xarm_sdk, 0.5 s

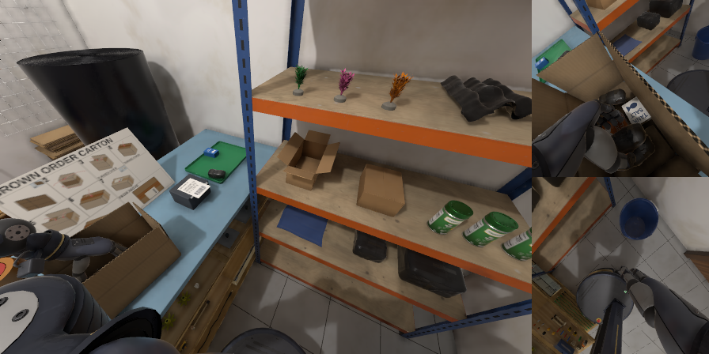R 90 -381 811, 3 88 -47, 6 -47 -88, 30, tips 56 104 74, 27 144 97, 4 153 102, -18 145 97, -40 122 85. L 168 507 863, -33 -5 -94, -89 36 29, 58, tips 15 -10 125, 22 -83 126, 4 -83 125, -13 -84 121, -28 -86 109. Base. Head 17 43. Camera 130 25 1401, 70 22 -68, 30 -96 0
right.set_servo_cartesian([90.4, -380.8, 810.9, -118.0, -4.0, -0.1])
right.set_gripper_position(264)
right.move_thumb(55.7, 103.7, 74.2)
right.move_index(26.9, 143.5, 96.6)
right.move_middle(4.1, 153.4, 101.9)
right.move_ring(-17.9, 144.6, 97.5)
right.move_little(-40.0, 122.4, 84.9)
left.set_servo_cartesian([168.2, 506.7, 863.3, 162.7, -9.6, -109.0])
left.set_gripper_position(517)
left.move_thumb(15.5, -9.8, 124.8)
left.move_index(21.6, -83.0, 125.9)
left.move_middle(4.2, -83.4, 125.4)
left.move_ring(-12.8, -83.8, 121.3)
left.move_little(-27.5, -85.6, 109.2)
base.move(0.0, 0.0, 0.0)
head.move(17.2, 42.9)

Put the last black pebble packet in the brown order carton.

right.set_servo_cartesian([90.3, -381.2, 810.8, -118.0, -4.0, -0.1])
right.set_gripper_position(260)
right.move_thumb(55.6, 103.8, 74.7)
right.move_middle(4.1, 153.0, 102.3)
right.move_little(-39.7, 122.4, 85.3)
left.set_servo_cartesian([175.4, 508.0, 963.5, 162.7, -9.7, -109.0])
left.set_gripper_position(515)
left.move_thumb(15.6, -9.9, 124.8)
left.move_index(21.6, -83.0, 125.8)
left.move_middle(4.3, -82.9, 125.4)
left.move_ring(-12.8, -83.8, 121.2)
left.move_little(-27.3, -85.4, 108.9)
head.move(17.1, 42.9)
